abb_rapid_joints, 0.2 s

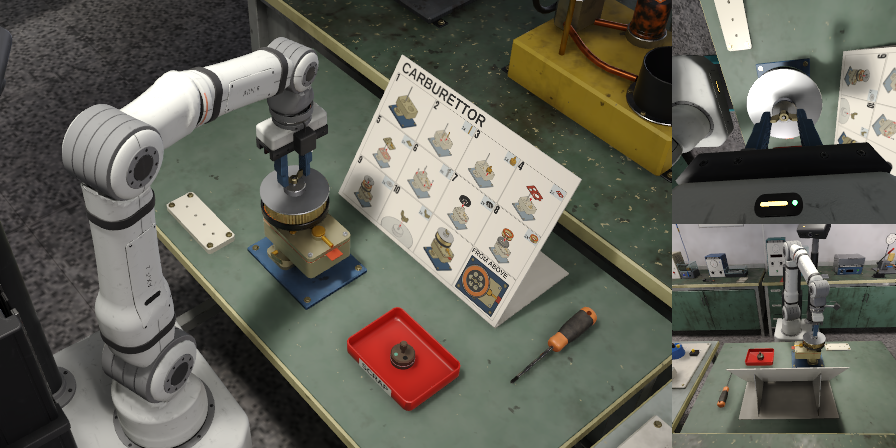R joints -20 -2 113 0 70 -72, 416 132 203, -1 0 -100, 100 4 -1, 34. Torso joints 352. Base. Camera -184 -829 1292, 40 55 -73, 81 -58 0
MoveAbsJ [-20.2,-2.0,113.0,0.1,69.9,-72.1], vmax, fine, tool0;
g_MoveTo 34.4;
Set_torso [351.8];
Set_base [0.0,0.0,0.0];

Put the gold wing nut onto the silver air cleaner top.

MoveAbsJ [-20.3,-1.9,113.5,-0.2,69.0,-56.0], vmax, fine, tool0;
g_MoveTo 0.0;
Set_base [0.1,0.0,0.0];
